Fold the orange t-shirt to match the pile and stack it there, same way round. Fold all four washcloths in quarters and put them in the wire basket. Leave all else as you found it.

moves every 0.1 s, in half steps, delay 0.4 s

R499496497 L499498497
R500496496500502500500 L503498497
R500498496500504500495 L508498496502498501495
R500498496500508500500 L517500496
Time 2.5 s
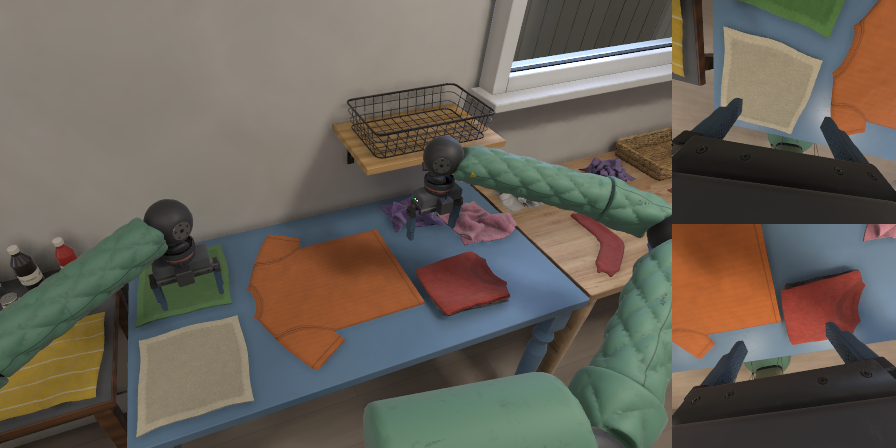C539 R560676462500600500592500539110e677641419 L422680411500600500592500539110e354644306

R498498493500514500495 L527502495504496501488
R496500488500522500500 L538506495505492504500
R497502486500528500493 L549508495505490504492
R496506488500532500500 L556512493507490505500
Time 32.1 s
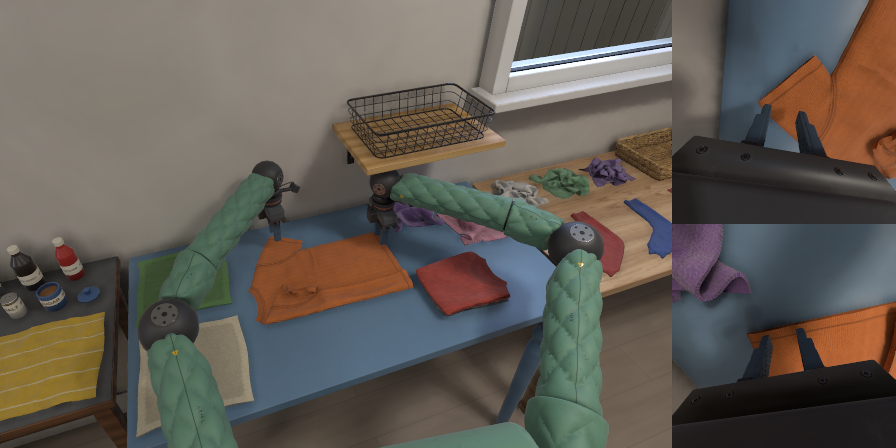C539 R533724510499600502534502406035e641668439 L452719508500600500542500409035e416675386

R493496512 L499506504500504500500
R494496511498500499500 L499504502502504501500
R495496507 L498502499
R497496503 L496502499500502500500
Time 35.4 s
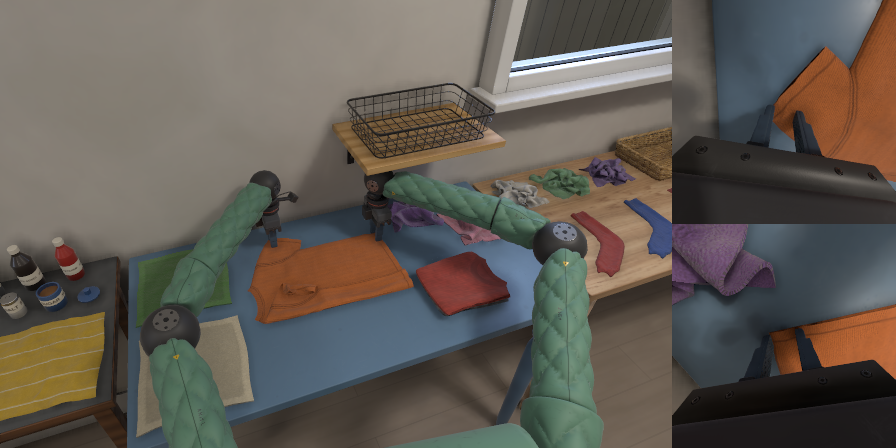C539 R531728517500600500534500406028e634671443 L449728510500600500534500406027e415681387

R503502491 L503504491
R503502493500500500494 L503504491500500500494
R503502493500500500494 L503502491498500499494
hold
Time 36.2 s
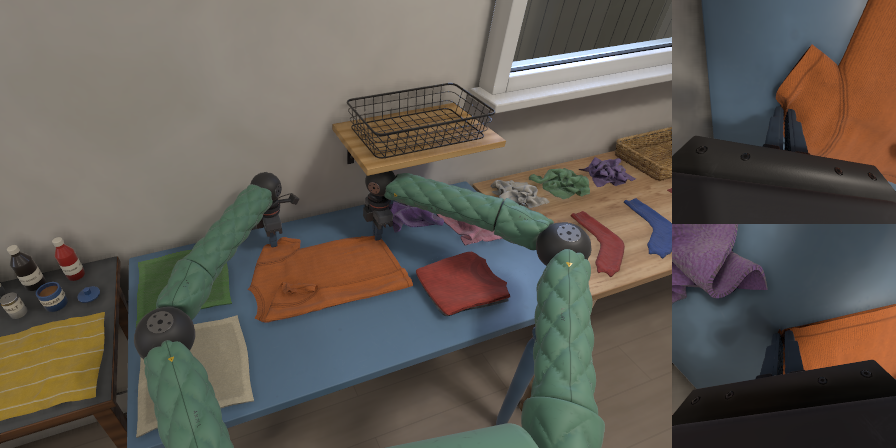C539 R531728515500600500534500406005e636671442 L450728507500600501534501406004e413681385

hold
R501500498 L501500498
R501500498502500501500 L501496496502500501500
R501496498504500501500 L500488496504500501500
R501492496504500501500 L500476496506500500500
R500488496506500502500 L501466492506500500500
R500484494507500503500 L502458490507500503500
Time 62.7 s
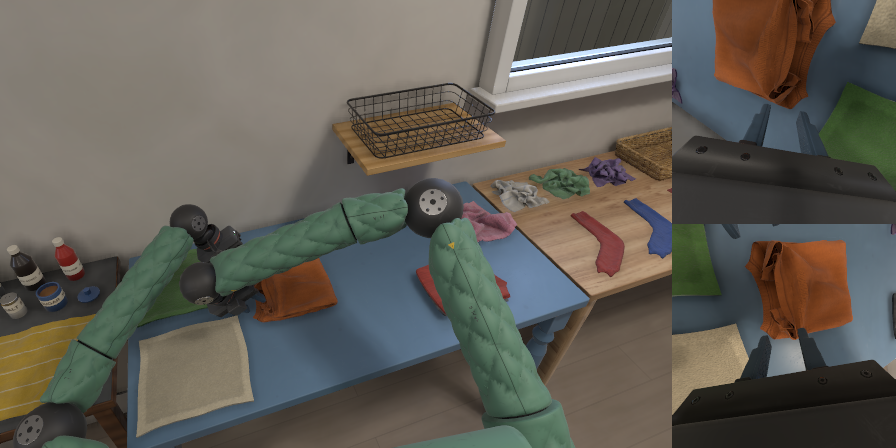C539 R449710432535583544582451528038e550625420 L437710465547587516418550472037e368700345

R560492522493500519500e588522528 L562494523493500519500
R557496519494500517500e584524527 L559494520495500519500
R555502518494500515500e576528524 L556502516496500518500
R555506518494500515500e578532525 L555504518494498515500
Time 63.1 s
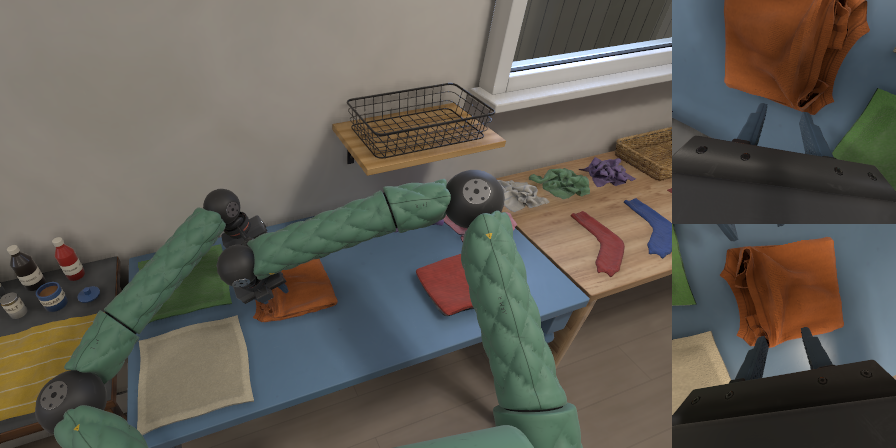C539 R463707438521589540589465530050e571624425 L452707471534594511411535470050e376691355

R557512519494500517500e581536524 L555510518494500515500
R555516518494500517503 L557514519496500516503
R554516516494500515500 L554516516496500518500
R548516514494500515505 L546516513494500517500
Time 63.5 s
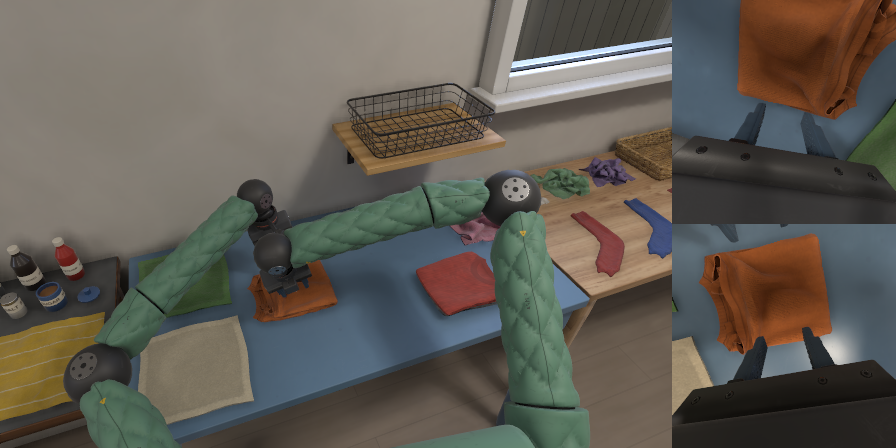C539 R475707442510593536592478532050e590626429 L464708475521598507408522468050e387684366

R541516511494500515500 L541516511494500515500
R533516510495500513500 L533516510495500513500
R525514507497500509500 L525514507497500509500
R518510504e520518503 L519510505
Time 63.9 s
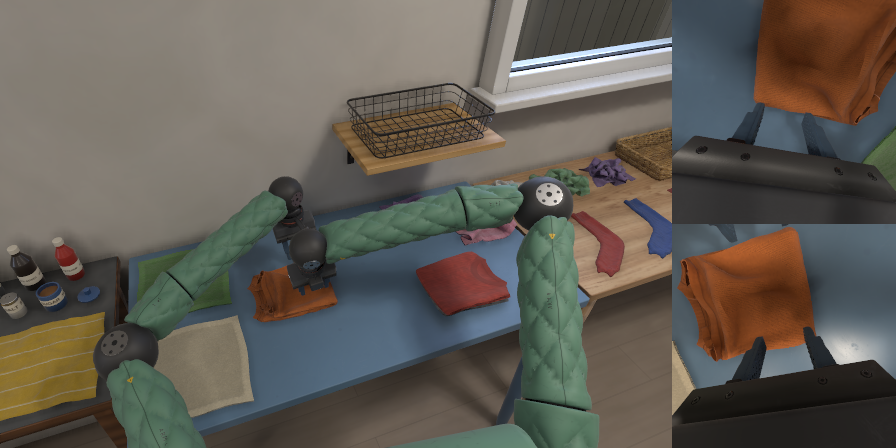C539 R487711446498595532594491532055e609633432 L475711479509600503406509468053e398680375

R512508502 L512508502
R508506501 L509506499
R504502500 L504502500
R503500499 L503500499
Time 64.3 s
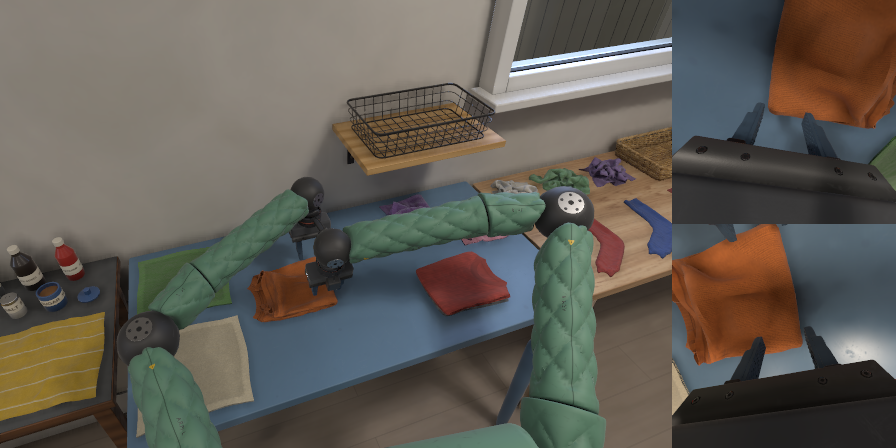C539 R493715449490595529594500533055e622640434 L482715481501600500405501468053e407679381

hold
hold
hold
hold
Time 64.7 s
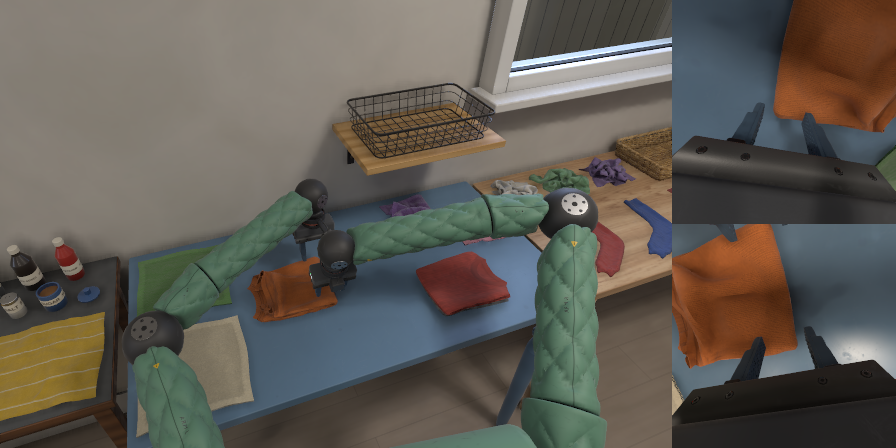C539 R495717449490595529595500533055e625640433 L484717482500600500405500467053e408680382

L499498497
R495496496 L497498497
L495498496
hold
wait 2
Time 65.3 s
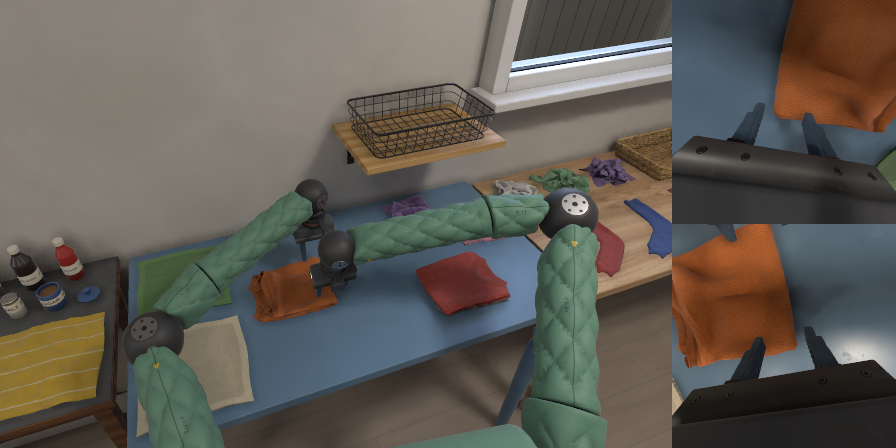C539 R495717449490595529595500533055e625641433 L484717482500600500405500467053e408680382

R501504498499500504496 L501502496501500503497
R501514496497500507500 L501514496499500508500
R503520497498500510492 L501520498497500509500
R503520497498500510500 L500520500496500511497
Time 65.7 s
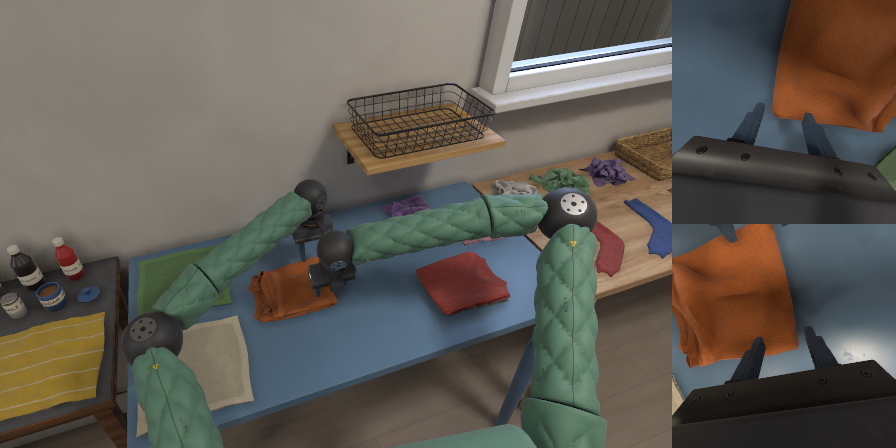C539 R495717449490595529595500533055e624640433 L483717482500600500405500467053e408680382

R501520496497502509497 L499514497496500511493
R501520496497502509500 L501512496496500511500
R501518498497500507500 L500512496499500508500
R499512497 L499510497
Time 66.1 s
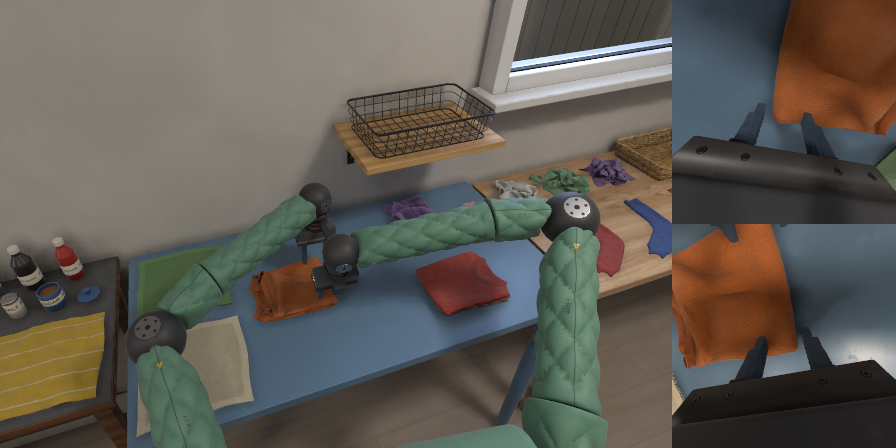C539 R496720449485595528594506533047e627644434 L484720482495600499406495467047e409680383

R498504499 L497506497
R498502499 L497504497
R498502499 L499506497
R498504499 L499506497
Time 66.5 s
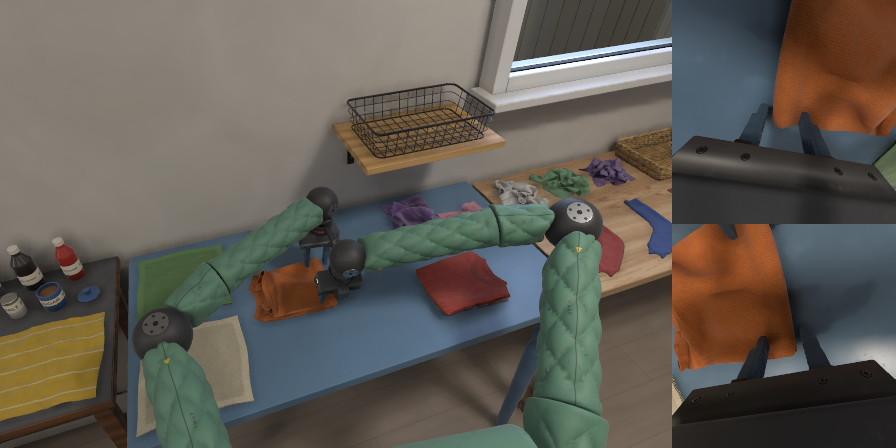C539 R496725449479594525594512532044e631648435 L484724482488599497406488468043e412680385

R497504501 L499504497
R496502499 L497504497
R494500498500500500492 L495502496500500500493
R495500496 L493500495
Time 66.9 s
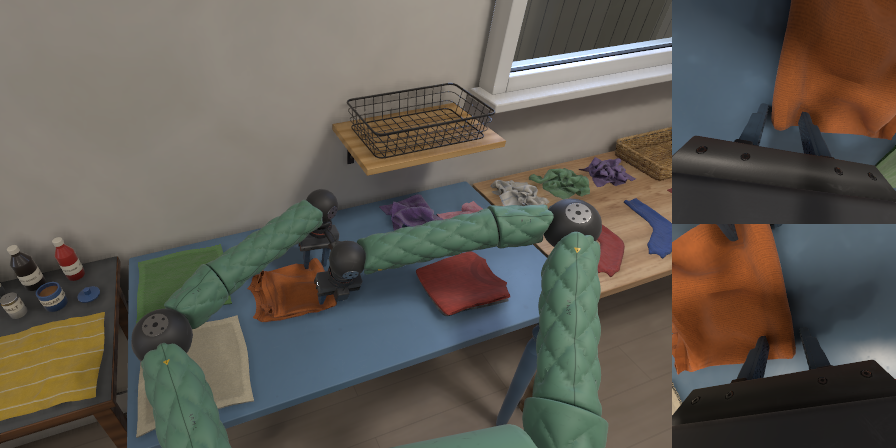C539 R496726449479594526594512532044e631649436 L484726482488599497406488468043e412681385

R495500496500500500485 L493498495500500500486
R493500495 L493498495
R493502497500500500490 L495500496501500498490
R493502497500500500490 L493502497501500498490
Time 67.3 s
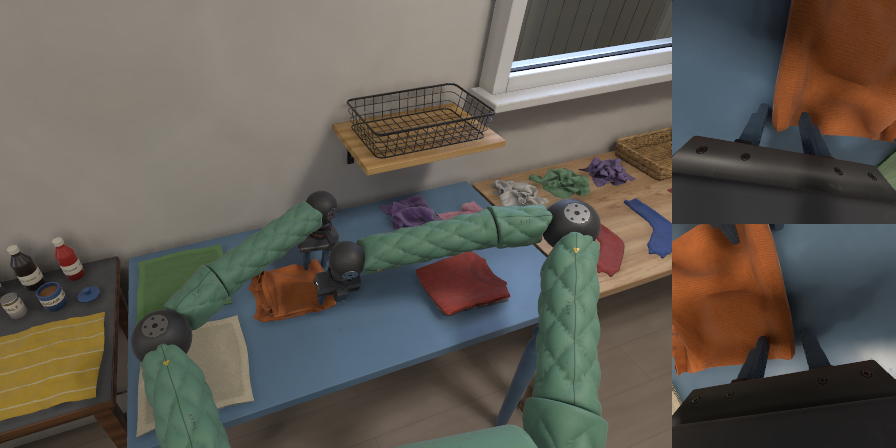C539 R495726449479594525594513532039e630650436 L483727482488599497406487468043e411682385

R493504495501500498493 L493502497500500500492
R493504495 L493502495
R493504495500500500493 L495504496500500500494
R493506495 L494504498
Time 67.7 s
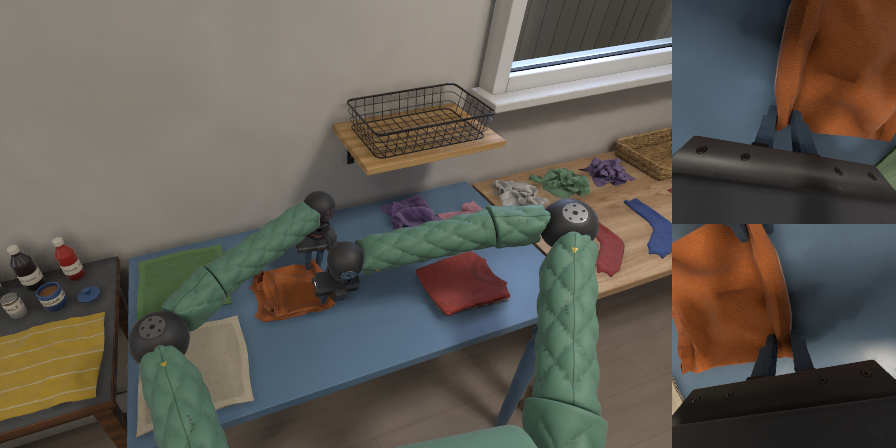C539 R494726449478594525594513532020e629650436 L482726481488599497406488468020e410682384

R495506496 L494504498500500500495
L494504498500500500495
hold
hold
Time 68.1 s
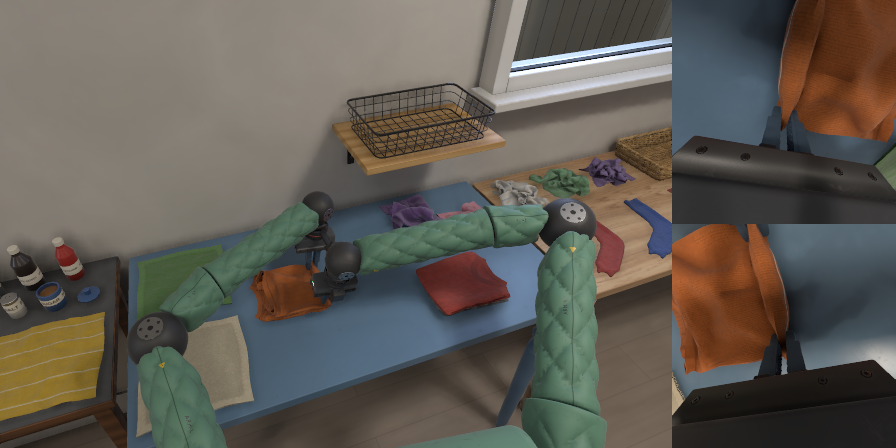C539 R493726449478594526594513532008e628649437 L481726481488599497406487468010e410682383

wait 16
R497506497
hold
hold
hold
hold
hold
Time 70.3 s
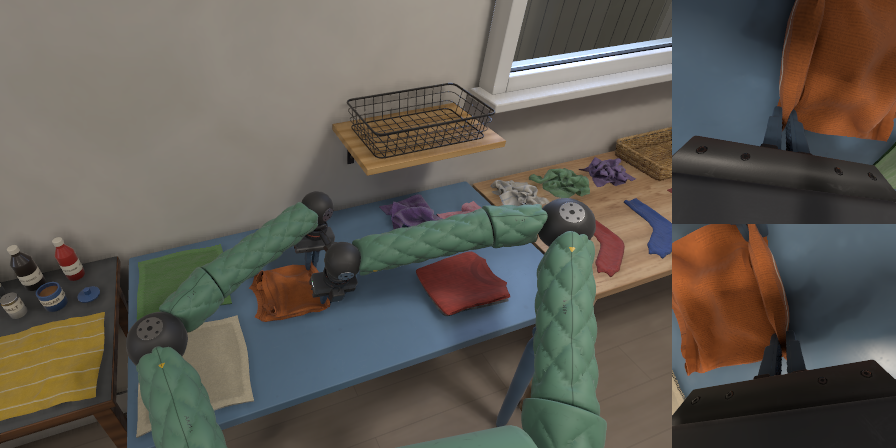C539 R492726449478594526594513532008e628650437 L480726481488599496406487468007e409682383

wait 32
R498502495
R498494495e491498507 L497494497e504502506
R497484497e491486507 L497482497e504490506
R499470497e491474507 L499468497e504476506
R500456496e493466506 L499456497e506466507
R500444496e494460504 L501444498e509458505
R500438496e495460502 L499438497e509458505
R501446496e494466504 L499446497e509464505
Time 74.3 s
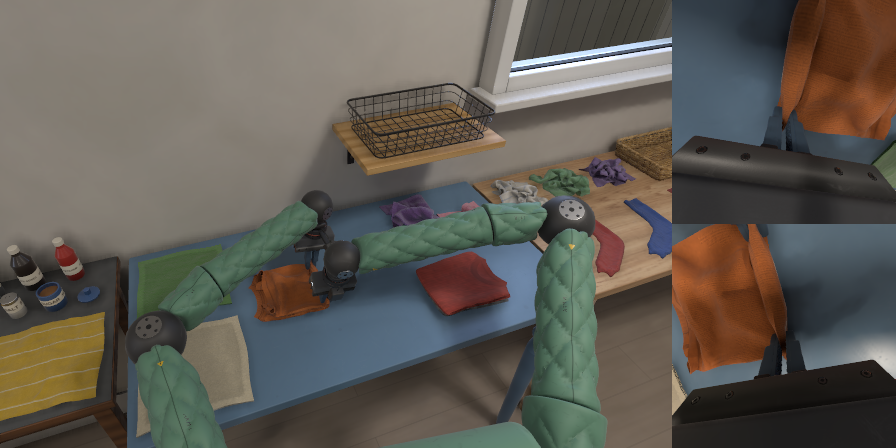C539 R492725449478594526594513532008e627647437 L480725481488599496406487468007e409680383

R501454498e493466506 L499454497e508468507
R498456499e491464507 L501456498e508468507
R499452497e491464507 L499452497e508464507
R499450497e492462505 L499448497e508462507
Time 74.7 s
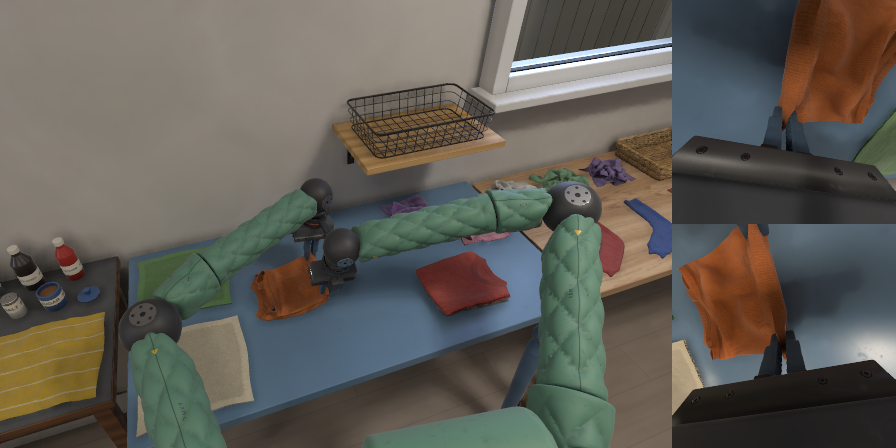C539 R492714448478594525594513532008e627637437 L480714481488599496406487468007e409670383

R500452496e492464505 L500450496e508464507
R499454497e492466505 L500454496e508466507
R499456497e492468505 L499456497e508466507
R499458497e491468507 L499458497e508468507
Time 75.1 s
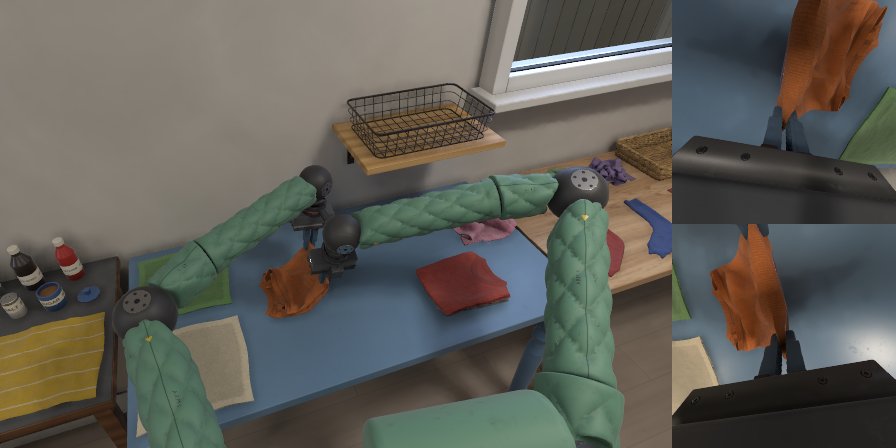C539 R492704449478594525594513532008e628628437 L480705481488599496406487468007e409661383

R499456497e491466507 L499456497e508468507
R499452497e493464506 L499452497e508466507
R500452496e492464505 L499452497e510464508
R500454496e493466506 L501452498e510466508
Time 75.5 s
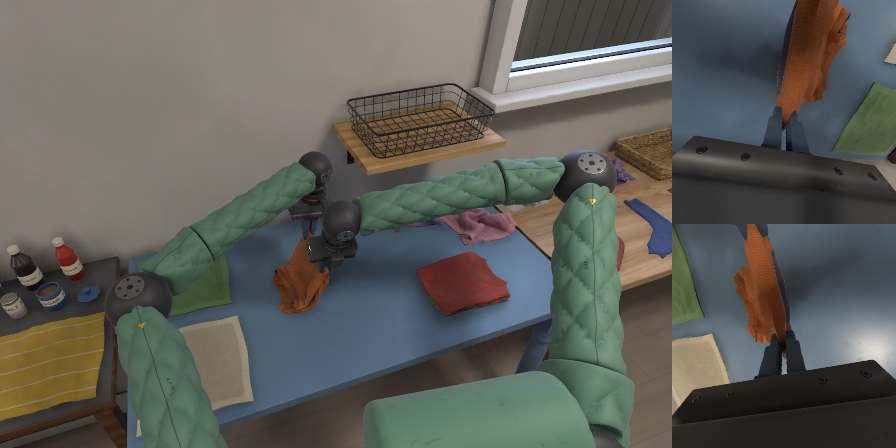C539 R492695449478594525594513532008e628618437 L480695480488599496406487468007e409651383

R499456497e491468507 L501456498e510466508
R499460497e491468507 L499460497e508468507
R499470497e490474509 L499470497e506476507
R499482497e491488507 L499482497e508490507
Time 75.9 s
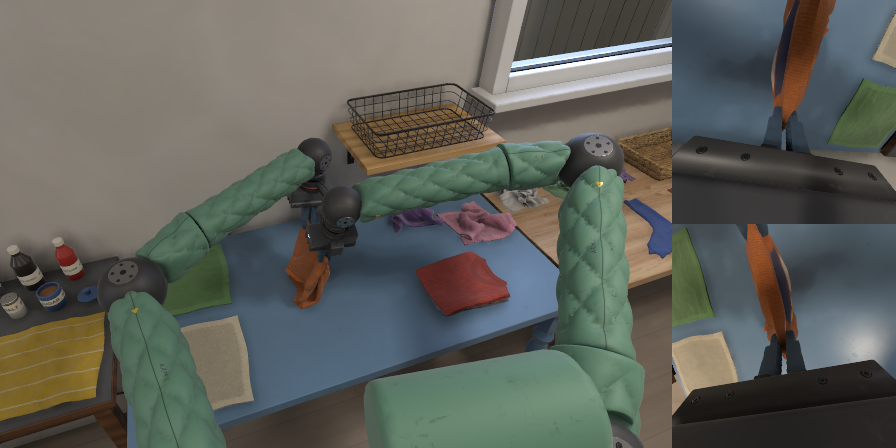C539 R492687449478594525594513532008e628609437 L480687481488599496406487468007e409642383

Re492502505
hold
hold
hold
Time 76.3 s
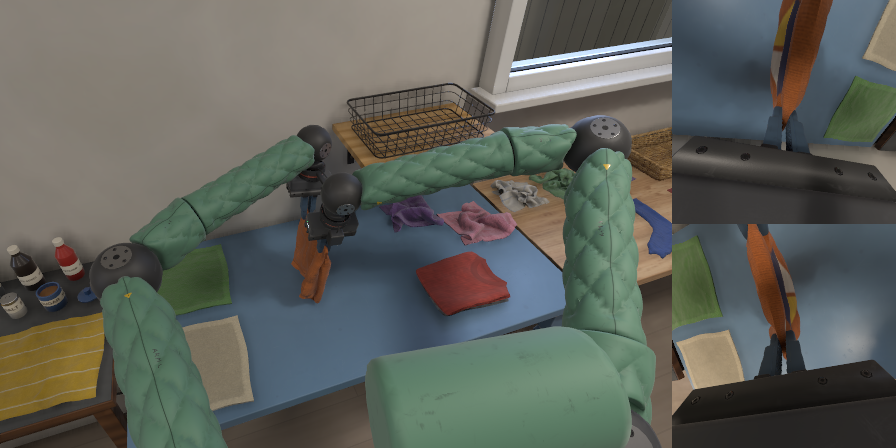C539 R492678449478594526594513532008e627600437 L480678481488599496406487468007e409633383

hold
hold
hold
hold
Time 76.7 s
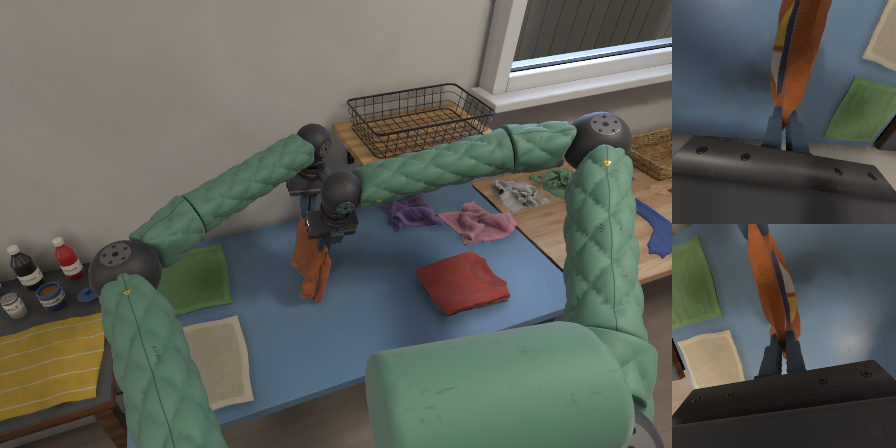C539 R492677449479594525594513532008e627599437 L480678481488599496406487468007e409633383

hold
hold
hold
hold
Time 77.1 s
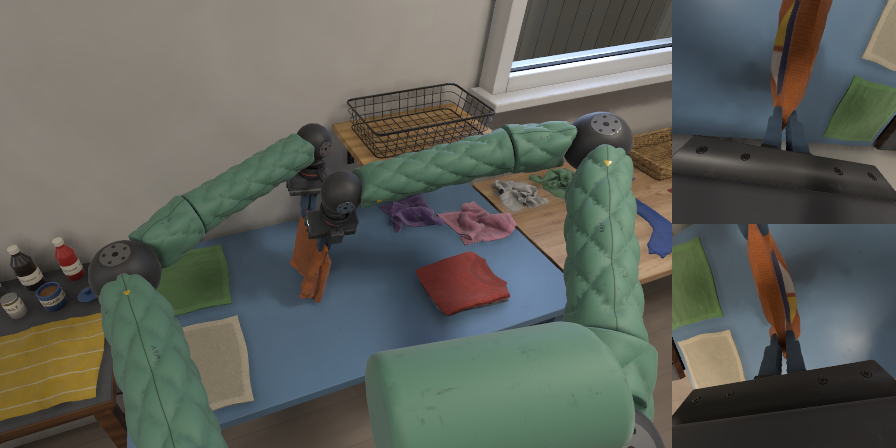C539 R492677449478594525594513532008e627599437 L480678481488599496406487468007e409633383

hold
R502486494501498498500 L500486494501498498500
R503472491503498497500 L501472492503498497500
R506456485507498494500 L506454485508498495500
R510444478509496493500 L508442478509496493500
R512442473509494493500 L510440472509494493500e489484489
R516448470509494493500 L516448470511494493500
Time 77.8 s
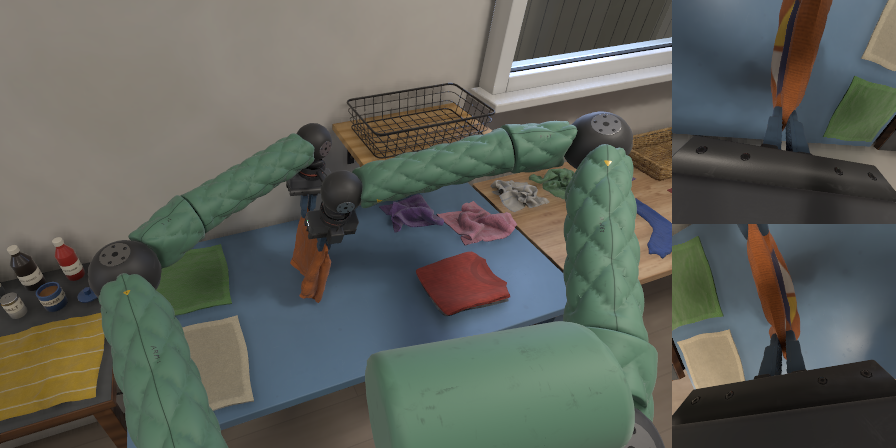C539 R492676448479594525594512532008e627599437 L480677481488599496406488467007e409632383

R518456464509496493500 L517456466511496493500
R522464459511498493500e500472483 L519464460511498493500
R524468453511500493500 L521468455513500494500
R525470450511500493500 L524470447512500496500
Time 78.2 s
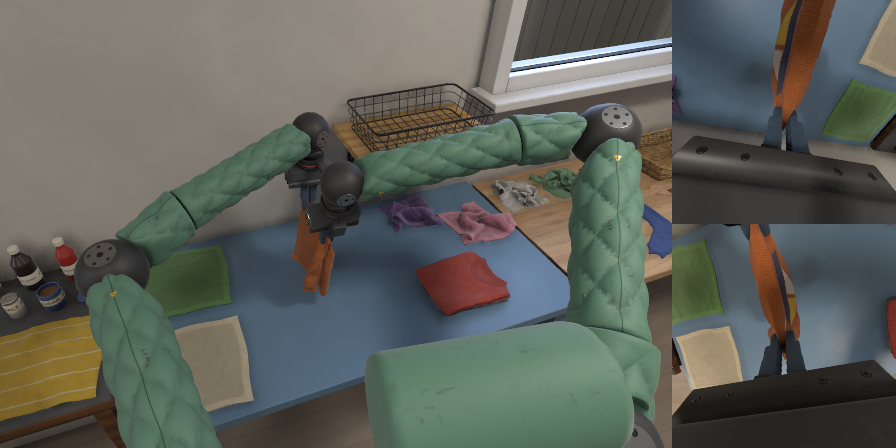C539 R494667445482594530593506536008e628593434 L482667477493600502407494464007e405629380

R527476446509500493500 L527476444510500495500e480498484
R526484448508500495500 L526482448508500495500e482498485
R519490460506500496500 L517490459508500496500
R512494473503500497500 L512494473505500498500
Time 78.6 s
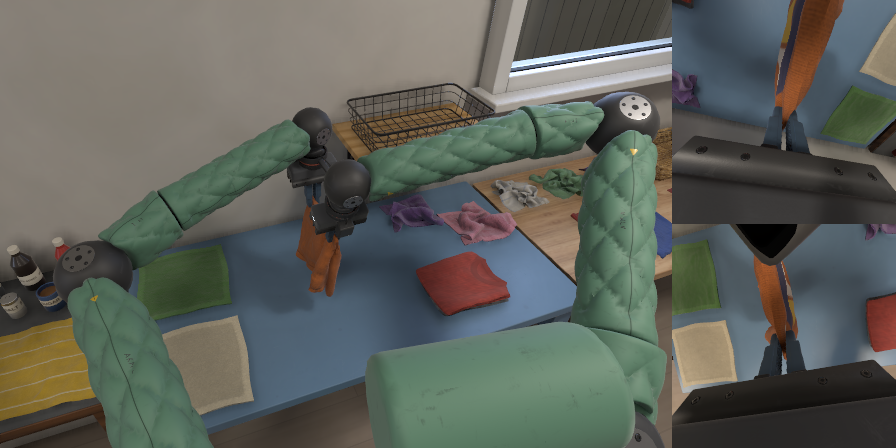C539 R499659437486592537593499538008e630586429 L486659469497599511407501462007e400626375

R505496487 L505496487
hold
hold
hold
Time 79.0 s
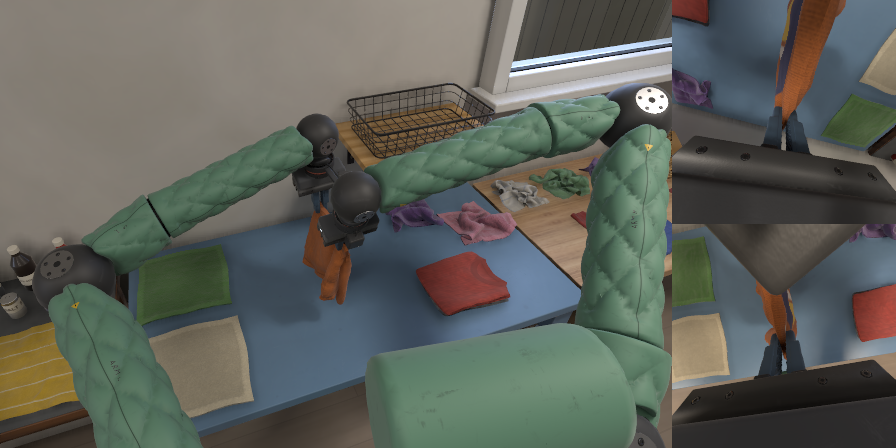C539 R504656427489590543593493537008e631581425 L491655458500598518407506463007e395625371

hold
hold
R500496496
R500496496
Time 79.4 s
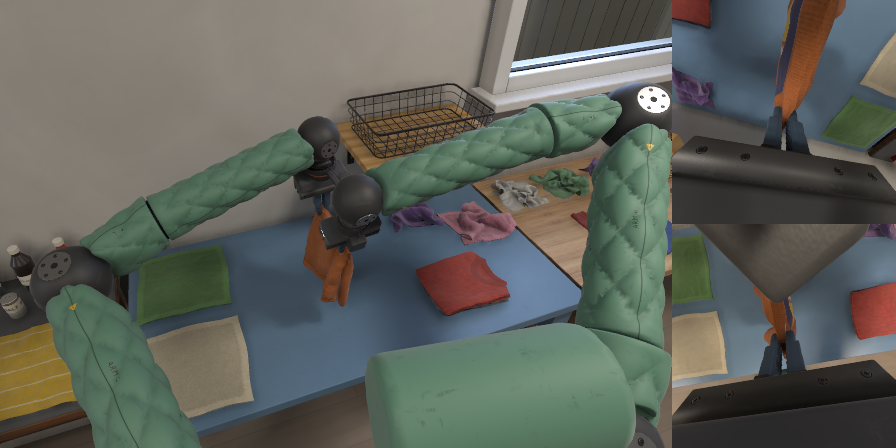C539 R505656426490590543592492537008e631580425 L492655457500598519407507463007e395625371

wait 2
B500498500
B497491500
B494481500
R506496496 B491469500
B488460500
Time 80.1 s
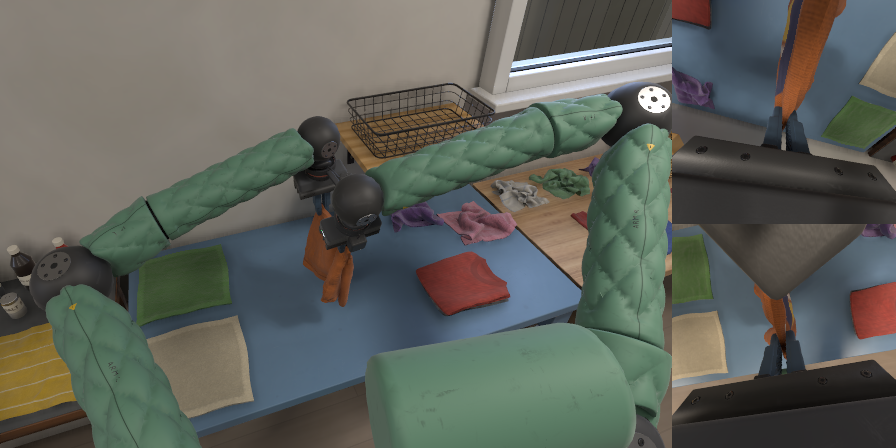C539 R505655425490590543592492537008e631580425 L492655457500598519407507463007e395625371

B486452500
B484447500
B484445500
B484447500
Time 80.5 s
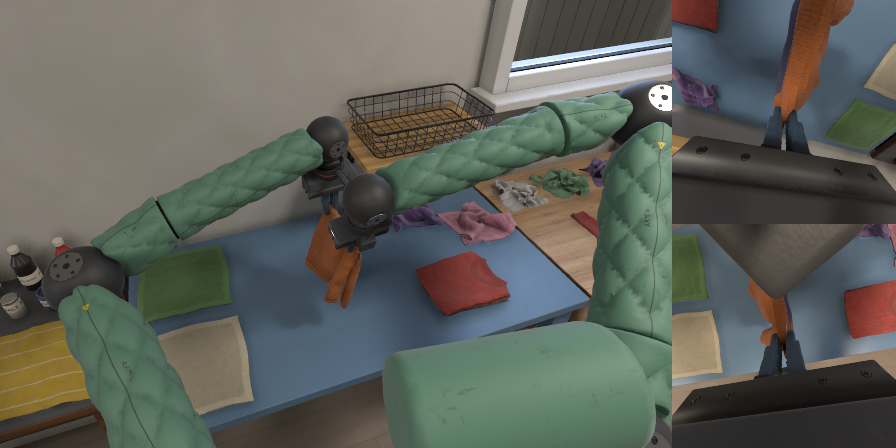C539 R512655426491590543592492537008e640580426 L499655458501598519407508463007e403624372

B485452500
B487458500
B490466500
B494478499
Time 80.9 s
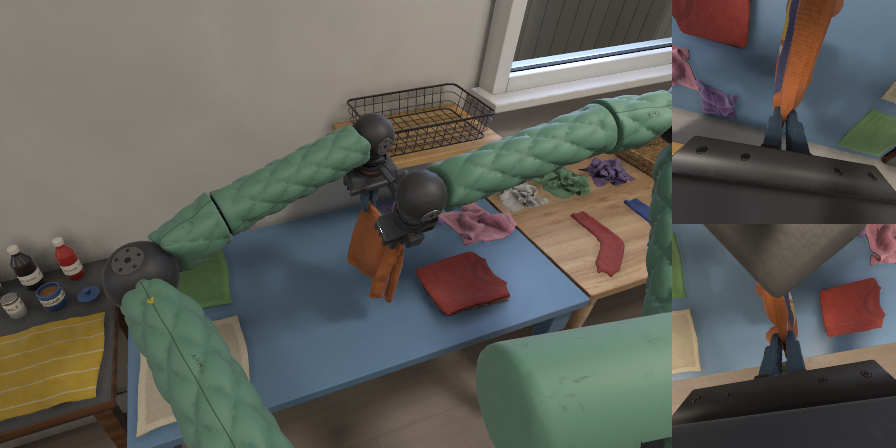C539 R536655428490590543592492537008e662580428 L523655460500598519407507463007e425625374

B497489499
hold
hold
hold
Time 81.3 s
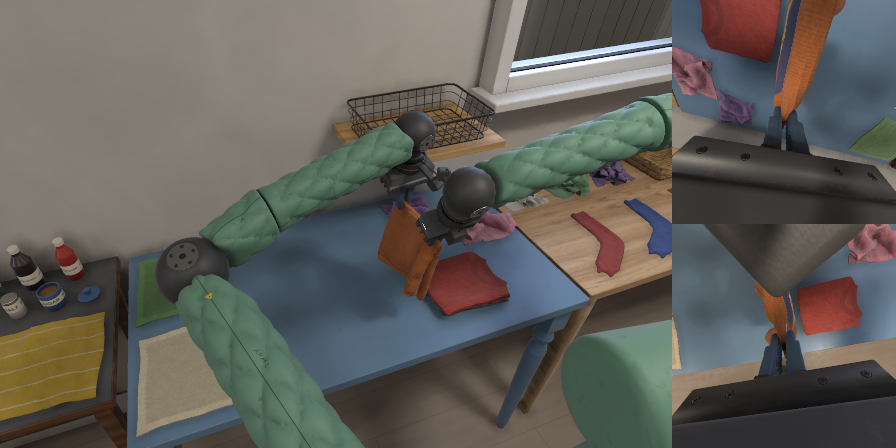C539 R555655430490590543592493538008e680580430 L542655462500598519407507463007e443625375

hold
R505496498 L505496498
hold
R497498497
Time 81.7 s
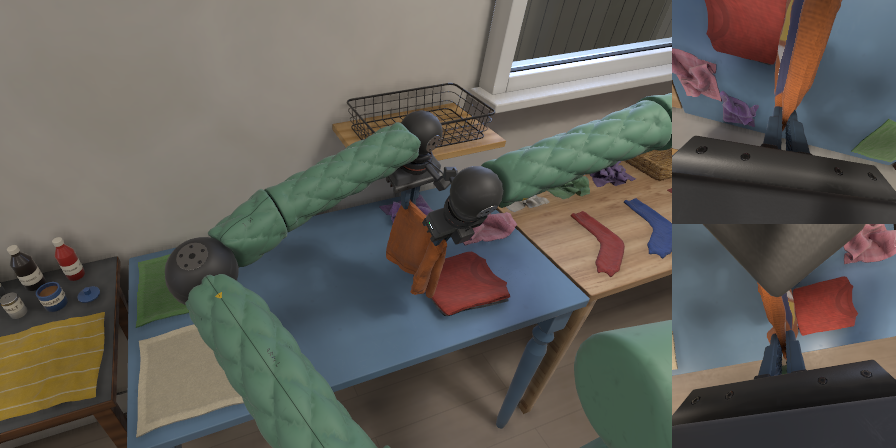C539 R556655431490590543592492537008e682580431 L543656463500598519407507463007e446625376

hold
hold
hold
hold
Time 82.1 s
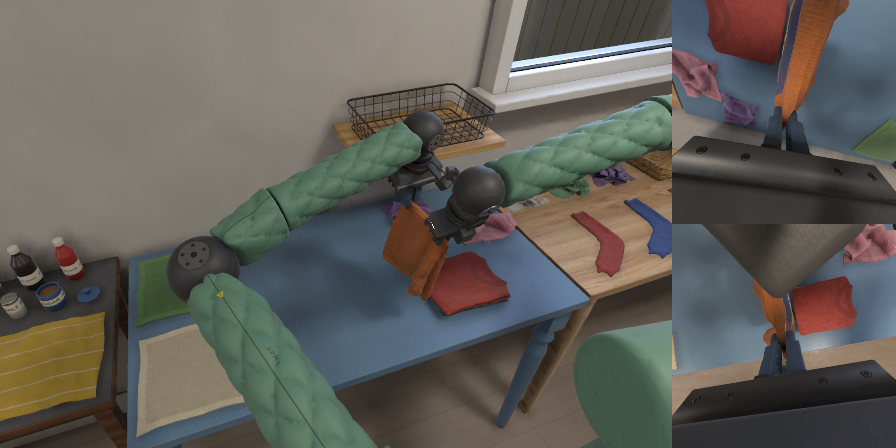C539 R557655431490590543593493537008e683580431 L545655463500598519407507463007e447625377

hold
hold
hold
hold
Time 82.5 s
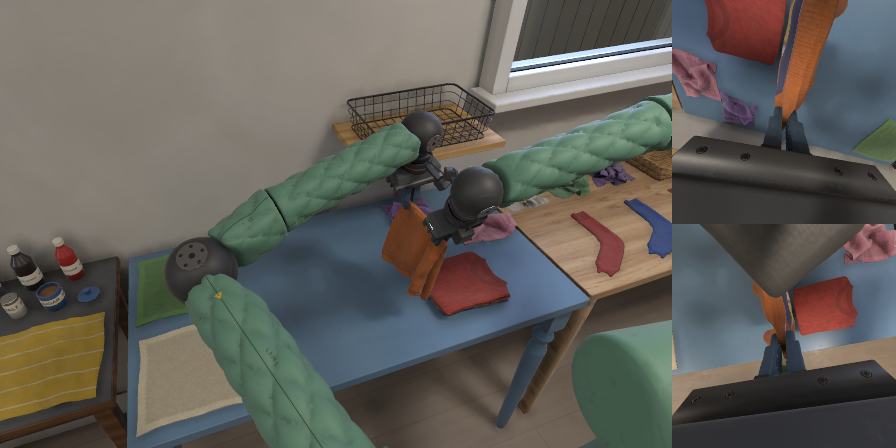C539 R557655431490590543592492537008e683580431 L544655463500598519407507463007e446625376

hold
hold
hold
hold
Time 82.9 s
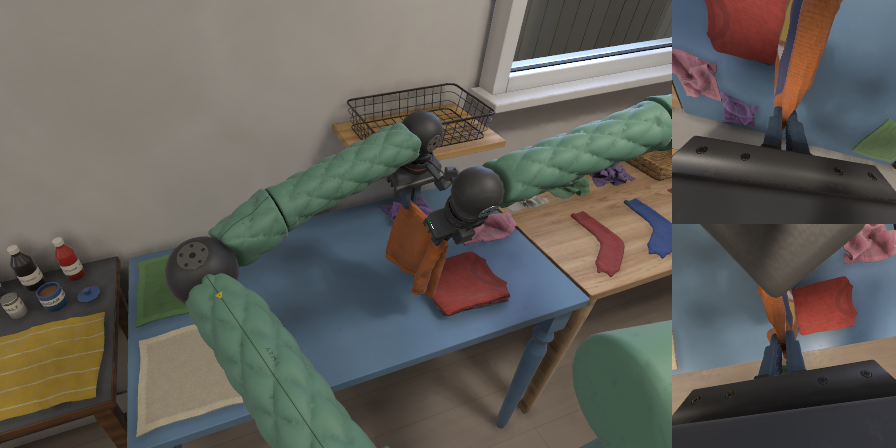C539 R557655431490590543592492537008e683580431 L544655463500598519407507463007e446625376

hold
hold
hold
hold
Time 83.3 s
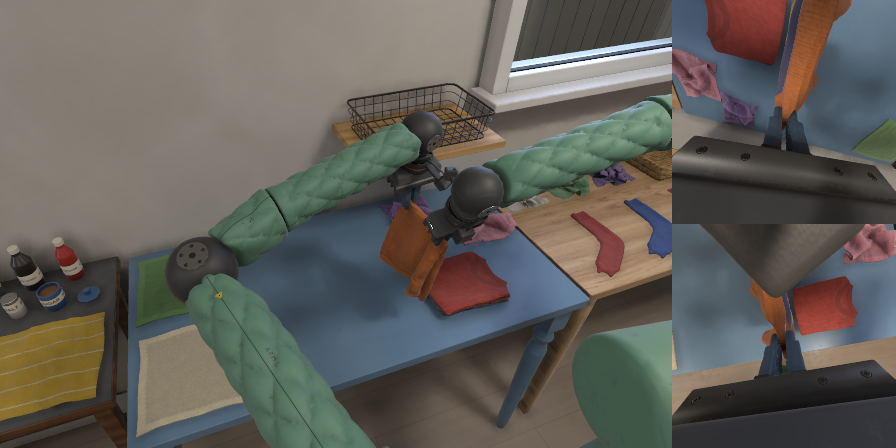C539 R557655431490590543592492537008e683580431 L544655463500598519407507463007e446625376

hold
hold
hold
hold
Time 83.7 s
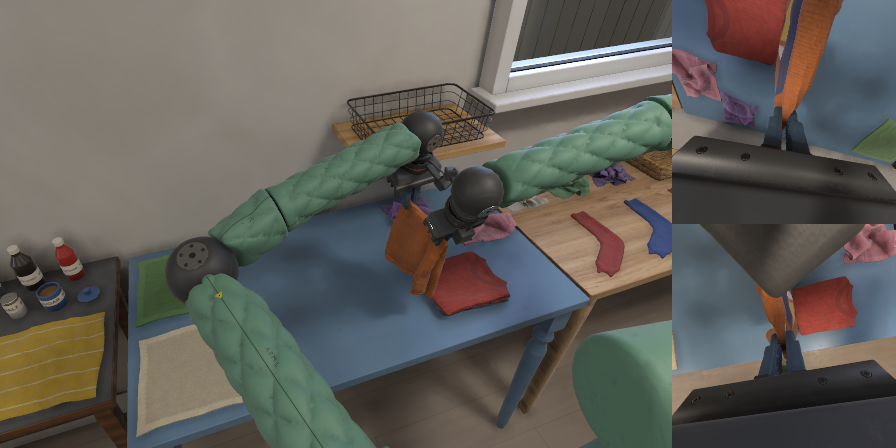C539 R557655431490590543592492537008e683580431 L544655463500598519407507463007e446625376

hold
hold
R503496499 L503496499
R508496501501500498500 L508496501501500498500
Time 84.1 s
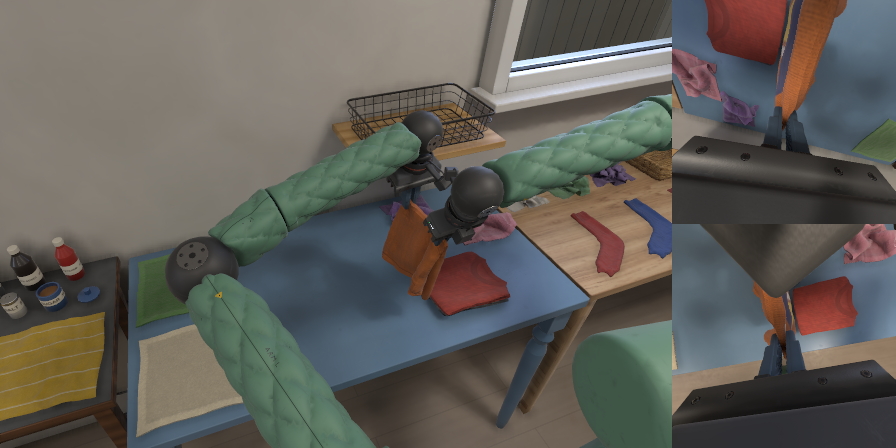C539 R557655431490590543592492537008e683580431 L544655463500598519407507463007e446625376

R518496504501500496500 L519496505501500496500
R527496508502500494500 L527496508502500494500
R538494512505500493500 L536494513505500491500
R547494517505500491500e531508492 L545494517506500489500
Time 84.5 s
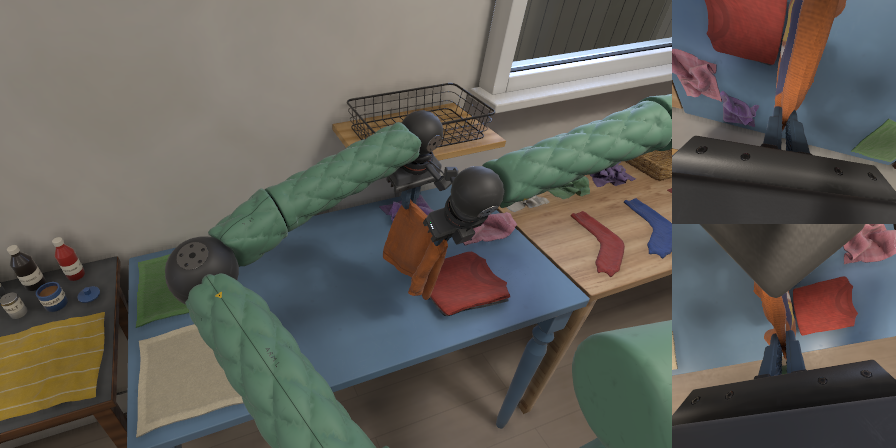C539 R557655431490590543592492537008e683580431 L544655463500598519407507463007e447625377

R554494520504500489500 L554494520506500489500
R559494524505500487500 L562494523507500488500
R563496526507500488500 L564496524505500487500e538514531
R563496526507500488500 L563496526505498487500
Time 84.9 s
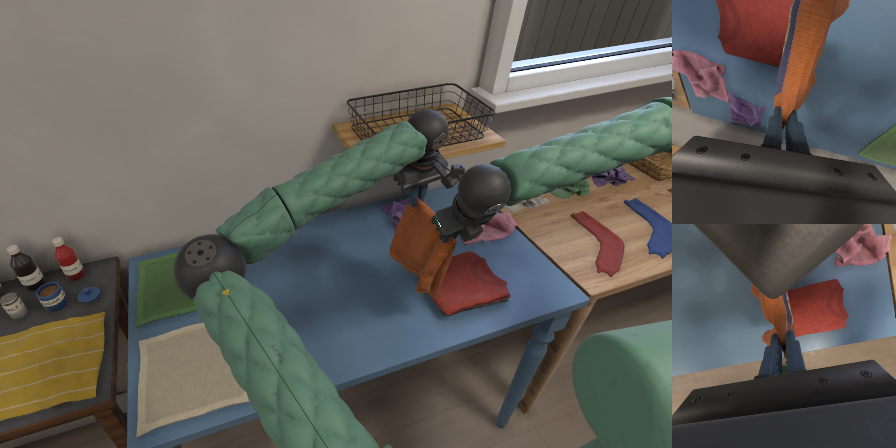C539 R563655433493589544592489537008e688581430 L550655465504598520408511463007e450626379

R562496523505500487500e540516489 L563496526507500488500
R562496523505500487500e539516487 L562496523507500488500
R562496523507500488500 L560496522507500488500
R564496524507502488500 L562498523507500486500
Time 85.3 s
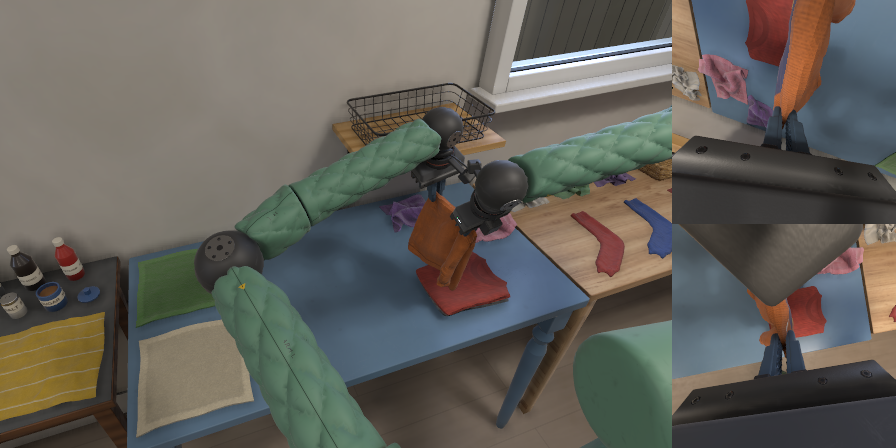C539 R576655439500588547591480537007e698584426 L563655470512596523409520464007e456628385

R563496526505502487500 L563498526505500487500
R563498526505500487500e544526486 L564498524504500489500
R566500524504500489500e547526483 L566498524506500489500e550516527
R564498522506500489500e547532483 L566500524507500488500e550518527
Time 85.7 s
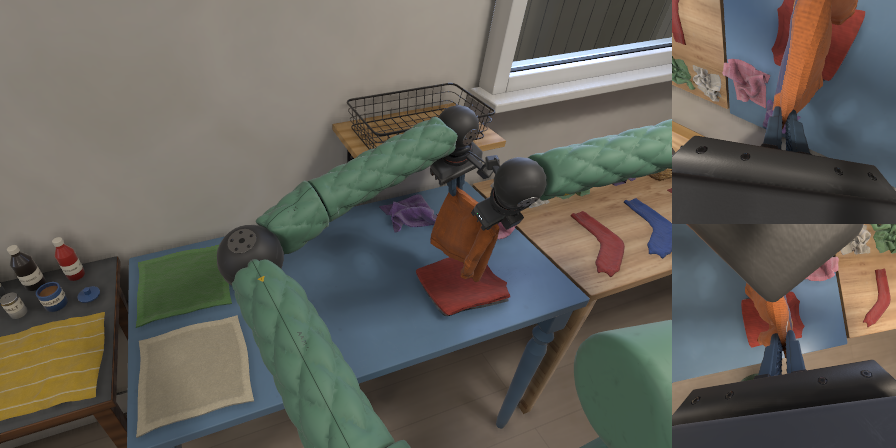C539 R589655444508586551588470536007e709587422 L576654476520594527411529464007e464630391

R564500522506500489500e544536484 L564500524506500489500e550520527
R564502524504500489500e544538484 L564504524504500489500e552526528
R561504525504500489500e542536486 L562504523504500489500e550524525
R561506525504500489500e540538485 L559506524506500489500
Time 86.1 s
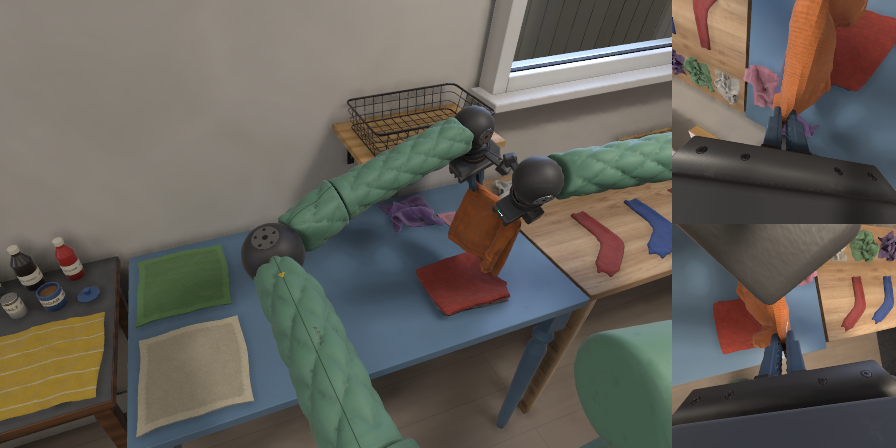C539 R602655450515583553586463535007e720592418 L589655481527592530414537465007e473633396

R554506520506500489500 L552504520506500489500
R549504516505502491500 L549506516503500491500
R540506513503502493500 L539508515503498491500
R534508513503500493500 L534508513505500493500
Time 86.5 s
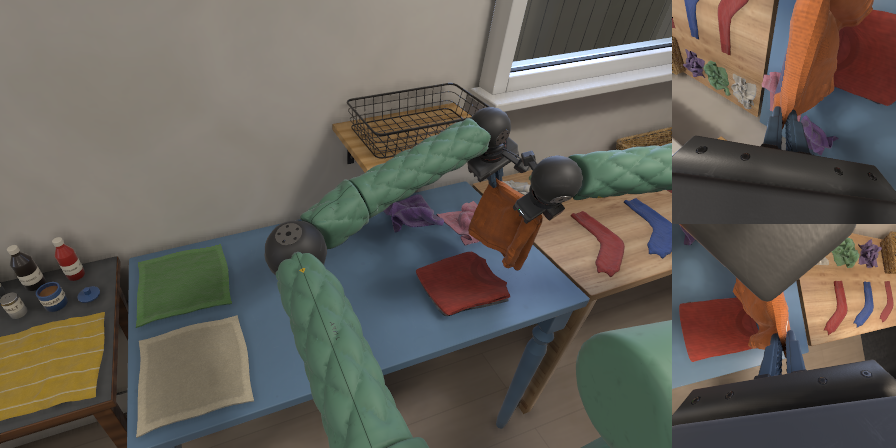C539 R618656456522580556582454534007e730599413 L605656488535588533417546467007e483636401

R526512510 L526510510504500495500
R521514506502500494500 L521514506502500494500
R518514504 L518514504
R512512502501500496500 L512512502503500497500
